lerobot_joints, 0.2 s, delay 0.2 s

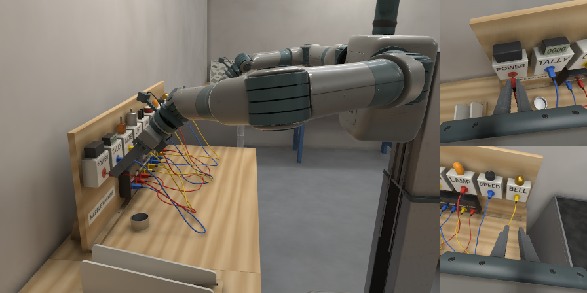R joints 87 84 -93 110 62 -46 38, 649 -546 257, 70 -1 -71, 0 -100 0, 24. L joints 91 47 -102 104 44 -59 73, 779 270 225, 70 0 -71, 0 -100 -1, 12. Torso joints 785. Base. Camera 439 1114 583, 8 -95 -31, -100 -8 1
{"right_j1.pos": 87.3, "right_j2.pos": 83.9, "right_j3.pos": -92.9, "right_j4.pos": 110.1, "right_j5.pos": 61.6, "right_j6.pos": -46.1, "right_j7.pos": 38.0, "right_grip.pos": 19, "left_j1.pos": 90.8, "left_j2.pos": 46.8, "left_j3.pos": -102.0, "left_j4.pos": 103.8, "left_j5.pos": 44.1, "left_j6.pos": -59.2, "left_j7.pos": 73.5, "left_grip.pos": 9, "t1.pos": 785.3, "forward.pos": 0.0, "left.pos": 0.0, "turn_left.pos": 0.0}

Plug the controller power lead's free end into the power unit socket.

{"right_j1.pos": 87.2, "right_j2.pos": 83.6, "right_j3.pos": -93.0, "right_j4.pos": 109.6, "right_j5.pos": 61.7, "right_j6.pos": -46.1, "right_j7.pos": 37.8, "right_grip.pos": 19, "left_j1.pos": 90.1, "left_j2.pos": 44.7, "left_j3.pos": -101.4, "left_j4.pos": 98.4, "left_j5.pos": 45.3, "left_j6.pos": -56.8, "left_j7.pos": 71.0, "left_grip.pos": 0, "t1.pos": 785.3, "forward.pos": -0.5, "left.pos": 0.0, "turn_left.pos": 0.0}
